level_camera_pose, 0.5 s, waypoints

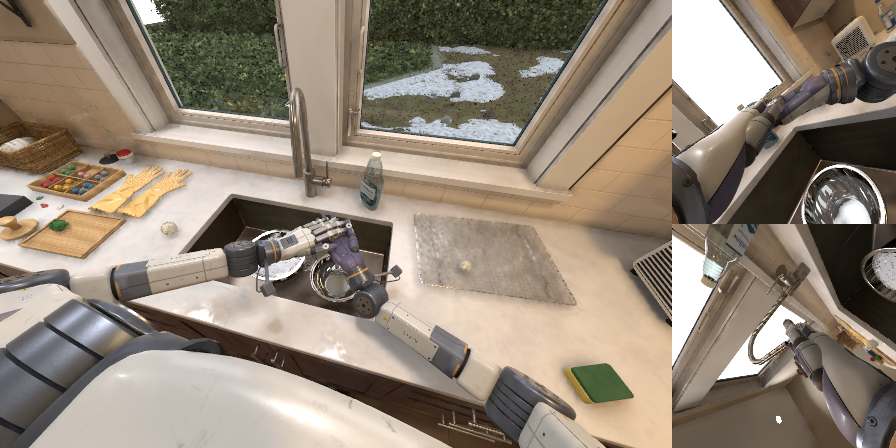R 12 421 401, -23 -88 41, -42 47 77, 29, tips 56 104 74, 27 143 97, 4 153 102, -18 145 97, -39 121 88. L -41 544 376, 52 81 28, -71 59 -39, 30, tips 56 -104 75, 27 -144 95, 4 -153 102, -17 -143 100, -40 -121 88. Base. Head 22 48. Camera 1548, 0 74 67, 100 0 0
R503605350477412541458547577029t500500500i500500500m500500500r500500500l500500500 L490636344552581528429559461030t500500500i500500500m500500500r500500500l500500500 B500500500 E500500

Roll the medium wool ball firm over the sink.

R503605350478412541458547577029l500502496 L489636340552581528429559461030i499501501r500498498l500497495
